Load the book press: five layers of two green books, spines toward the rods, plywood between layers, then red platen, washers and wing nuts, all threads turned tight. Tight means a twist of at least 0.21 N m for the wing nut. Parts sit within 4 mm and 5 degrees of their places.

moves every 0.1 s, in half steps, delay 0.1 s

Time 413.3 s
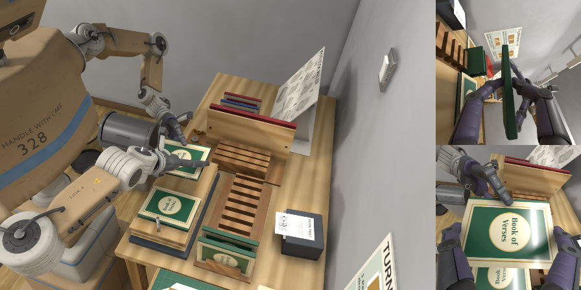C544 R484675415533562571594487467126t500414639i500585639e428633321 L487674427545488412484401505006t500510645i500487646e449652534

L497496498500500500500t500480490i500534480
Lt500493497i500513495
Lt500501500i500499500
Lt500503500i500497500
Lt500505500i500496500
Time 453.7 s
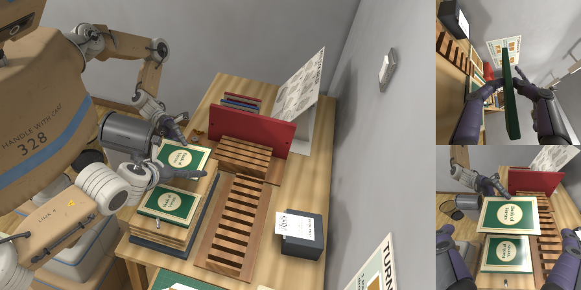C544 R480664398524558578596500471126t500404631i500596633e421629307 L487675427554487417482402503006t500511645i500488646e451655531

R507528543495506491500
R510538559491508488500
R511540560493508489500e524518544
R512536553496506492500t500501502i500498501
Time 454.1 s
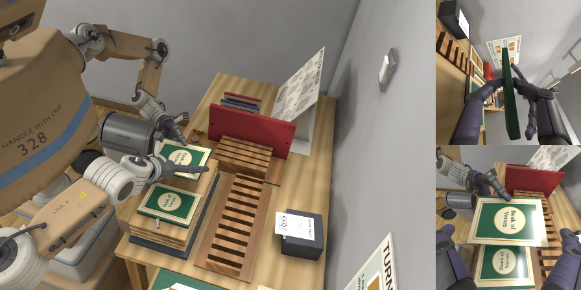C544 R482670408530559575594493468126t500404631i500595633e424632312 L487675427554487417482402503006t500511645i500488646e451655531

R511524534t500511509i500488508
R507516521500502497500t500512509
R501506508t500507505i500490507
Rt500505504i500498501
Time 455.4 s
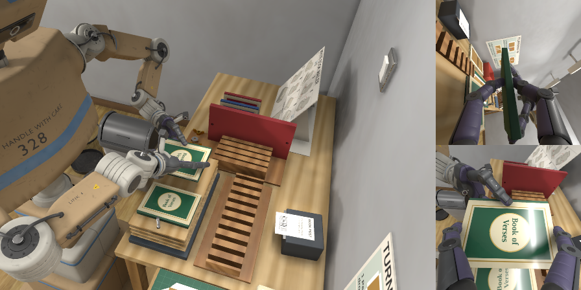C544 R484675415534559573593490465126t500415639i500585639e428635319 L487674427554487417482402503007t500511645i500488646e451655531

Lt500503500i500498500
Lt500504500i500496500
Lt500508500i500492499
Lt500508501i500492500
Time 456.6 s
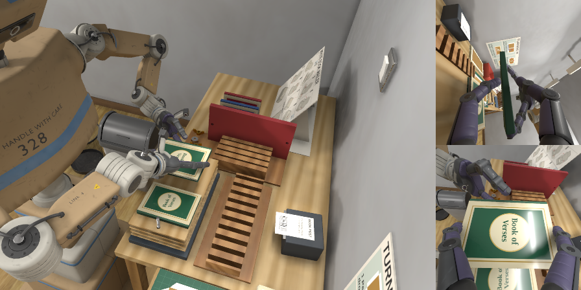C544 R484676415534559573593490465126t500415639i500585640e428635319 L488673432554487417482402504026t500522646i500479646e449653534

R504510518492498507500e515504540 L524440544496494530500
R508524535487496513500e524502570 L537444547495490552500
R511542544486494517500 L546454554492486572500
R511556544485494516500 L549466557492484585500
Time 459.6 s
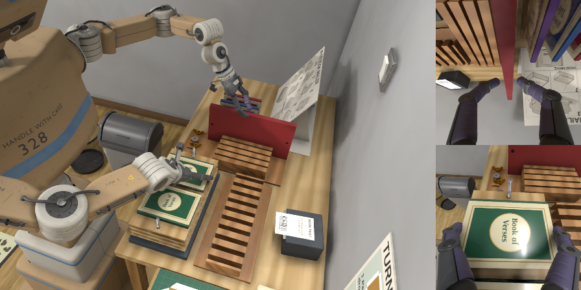C544 R488702426521571567596500471126t500415639i500585640e432643343 L540682482554582483530500595030t500524646i500477646e462625530

Rt500504502i500494503 L513522493
Rt500499499i500501499 L508514493t500494500
Rt500496497i500503498 L502506497t500494500i500505500
Rt500495496i500504497 Lt500494500i500505500
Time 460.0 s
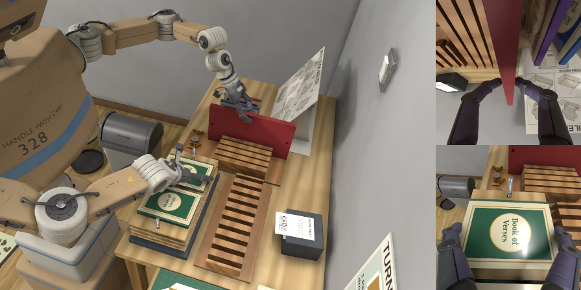C544 R488703426521570568596499471126t500414638i500587638e432643342 L543687481554582483530500595020t500518646i500481646e464627528

Rt500492494i500507495 Lt500499500
Rt500494496 Lt500494497i500507497
Ri500504497 Lt500483492i500524489
Lt500472485i500536478
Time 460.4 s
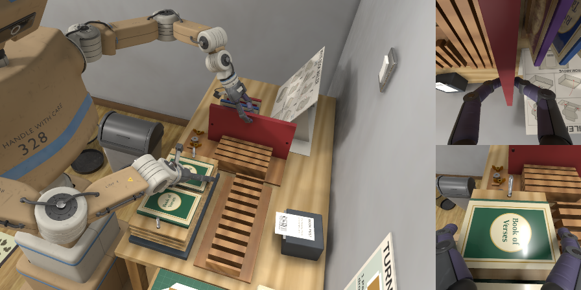C544 R488703425521570568596499471126t500406633i500593634e432644342 L543687481554582483530500595014t500515646i500484646e464627528

Lt500470483i500540474
Li500540474
Li500541474
hold
L494492498
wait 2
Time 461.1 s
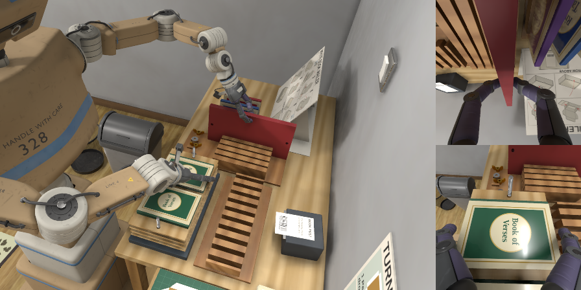C544 R488703426521570568596499471126t500406633i500593634e432644342 L543688481554582483530500595011t500513645i500485646e464627528

hold
R497492498 L497486498
R497480498e494502513 L497474498e505498494
R496462499e491498521 L497456498e503490492
R493450499e490488523 L496446499e505480491
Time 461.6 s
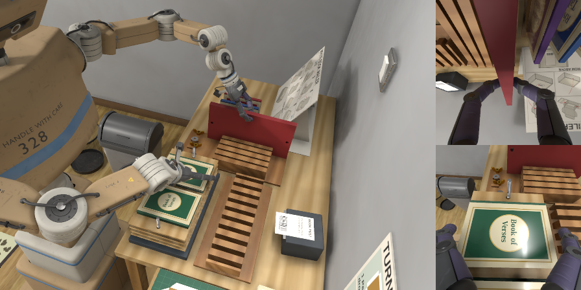C544 R488700425522570568596499471126t500406633i500593634e431644342 L543685480554582483530500595011t500513645i500485646e464627528

R493448499e493478522 L496440499e505474491
R496450499e494472521 L496442499e505470491
R496458499e495470519 L496450499e503472492
R496462499e496472518 L496458499e503474492
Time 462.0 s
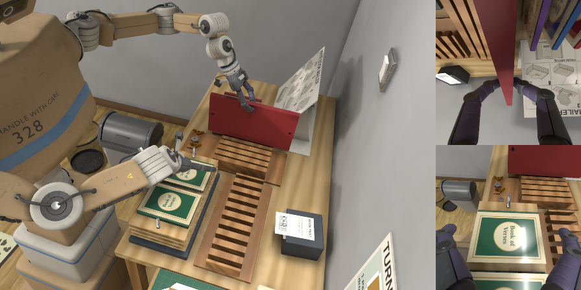C544 R488690425522570568596499471126t500406633i500593634e429641345 L543674481554582483530500595011t500513645i500485646e464622527

R496464499e495472516 L496460499e503476492
R496466499e495474519 L496462499e503478492
R496472499e494478521 L494470498e502484491
R494484498e494486518 L495482496e502494491
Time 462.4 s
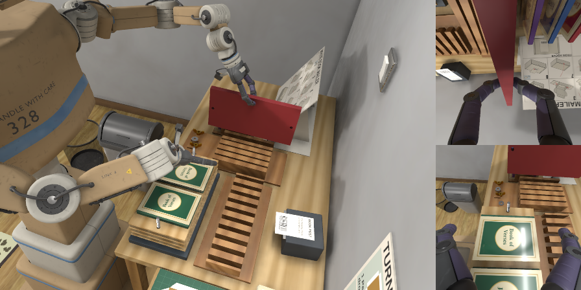C544 R488684426522570568596499471126t500406633i500593634e428636348 L543668481554582483530500595011t500513645i500485646e464617526

hold
hold
R496496499
hold
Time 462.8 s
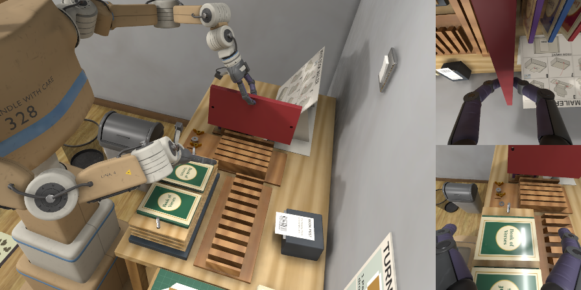C544 R488683426521571568596499471126t500406633i500593634e427635349 L543667480554582483530500595011t500513645i500485646e464616526

R494494495 L494488498
R490490480 L492474491
R484486459 L490456480e514480486
R474478433502500501500 L484436462501502498500e518460484
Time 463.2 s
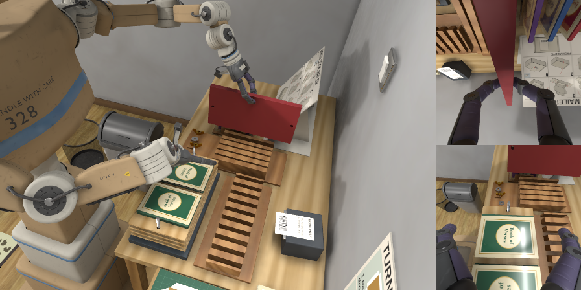C544 R488682423522571567596499471126t500406633i500593634e427636348 L543665480554582483530500595011t500513645i500485646e464616525

R467472413 L477426449502506497500e519446482
R465468399e482500412 L473432438504514495500e516450482
R464468393e481482398 L468450431505524494500e514458483
R463468392e479466391 L462472422507536491500e508466486
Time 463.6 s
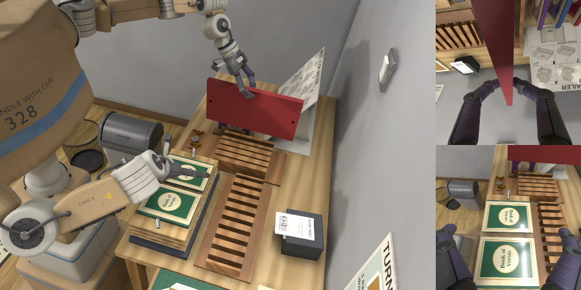C544 R482677405522570568595499470126t500406633i500593634e423639333 L539653469555581481537497593011t500513645i500485646e467607522

R463466395e473456395 L459484419511544489500e507472488
R463466392e465450399 L456490417511546489500e511484483
R463468395e459448409 L459490417509544489500e514496476
R464468393e455452419 L459492417509546489500e517500472
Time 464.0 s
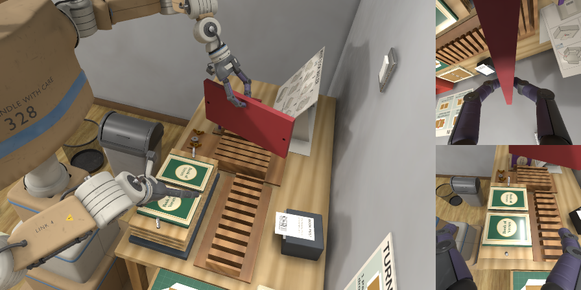C544 R475671384522570568595499470126t500406633i500593634e417632310 L531650452554579470562487578011t500513645i500485646e469601520

R464466393e453452427 L458490414511548489500e519500466
R465468402e455460441 L459490417511546489500e520498462
R470472418e464470459 L459490417510544487500e518498458
R479480443e475476473 L459492419510546487500e519498456
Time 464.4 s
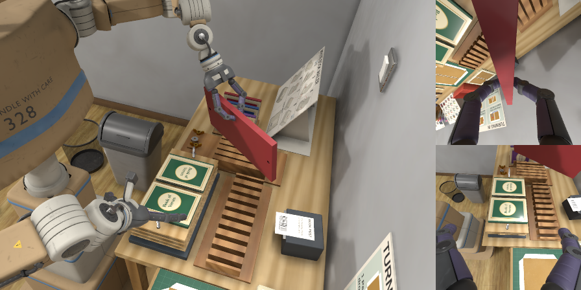C544 R469665363522570568596499470126t500406633i500593634e406623295 L523650434549578460582476553011t500513645i500485646e472601514

R488488467e488482486 L459492422511544486500e518498458
R493494487 L462496435508540481500e514502466
L461504449507536475500e506516482
L461514469503530467500e500536503
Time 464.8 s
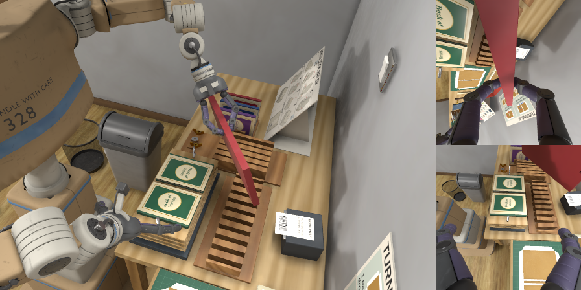C544 R467664357521570568596500471126t500406633i500593634e401620290 L516650419544575451590463524011t500513645i500485646e476600506

L459520481500526462500e492544517
L460526489499522459500
L462522490498522458500
L461532492498522458500
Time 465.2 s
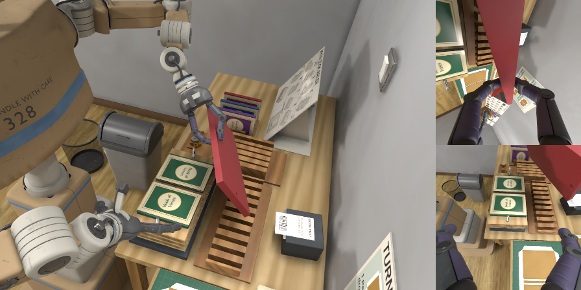C544 R466663357521570568596500471126t500406633i500593634e401619290 L508655414553563443580440507011t500513645i500485646e475608508

L462528490498522458500
L462526490499522456500
R498496503 L461526492497522455500
R501496508 L462526496497522455500
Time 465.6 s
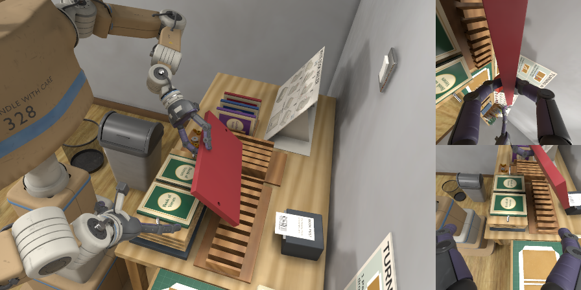C544 R467663357521570568596500471126t500406633i500593634e401620290 L501662411559547434560420496011t500513646i500485645e468623516

R504498521 L460528499496520453500
R511498544e530500521 L452532500493516451500
R518498568e539500531 L441538507488512450500
R525496588 L429546513487508449500
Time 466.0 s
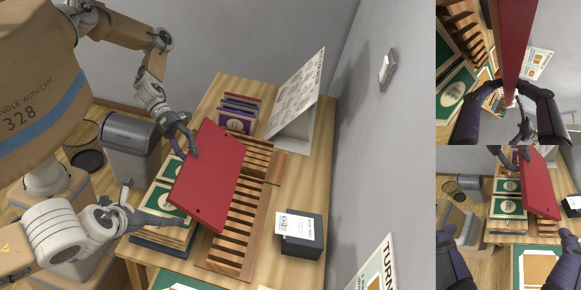C544 R469664363521570568596500471126t500406633i500593634e404620292 L492669410560527425532406492011t500514646i500486645e457641520

R525496588 L422546518485502448500i500539476
R519496573 L417550521484500449500
R510496546500502500500 L421546519484500452500e437556476
R504496521 L430540514488502460500
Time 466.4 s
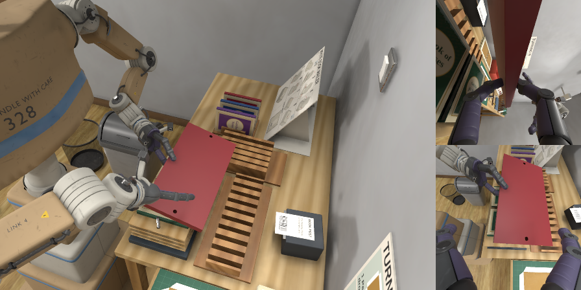C544 R473663379521570568596500471126t500406633i500593634e414621301 L477679414563500422500400500011t500514646i500486645e441657519

L444530507490502467500
L462520503493502477500
L475510503494502482500
R497498500 L485502503496500489500
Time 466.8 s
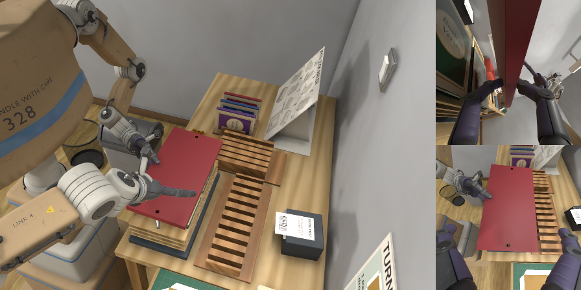C544 R474663381521570568595500470126t500406633i500593634e415621303 L467685416560484422481402505011t500514646i500486645e432664514

L492500501498500493500
L496498499499500494500
hold
L497494500498500496500t500470482i500538477
